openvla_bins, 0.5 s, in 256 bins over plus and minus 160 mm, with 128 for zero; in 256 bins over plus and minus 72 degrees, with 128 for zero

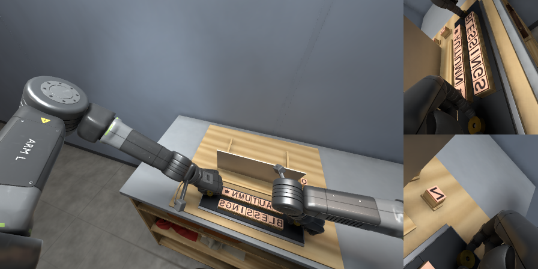R 318 291 547, 0 74 67, 100 3 -4, 10, tips 15 29 124, 15 65 125, 7 45 63, -11 43 56, -22 42 51. L 33 221 622, 1 58 82, -100 -4 4, 11, tips 15 -29 124, 15 -64 125, 6 -45 62, -10 -43 56, -22 -41 51. Base. Head 7 42. Camera 1488, 0 -74 -67

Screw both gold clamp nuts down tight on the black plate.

128 128 128 128 57 64 42 127 121 129 128 134 129 128 128 128 128 128 128 128 128 128 128 127 129 128 57 63 42 127 136 129 127 121 129 128 128 128 128 128 128 128 128 128 128 128 128 128 128
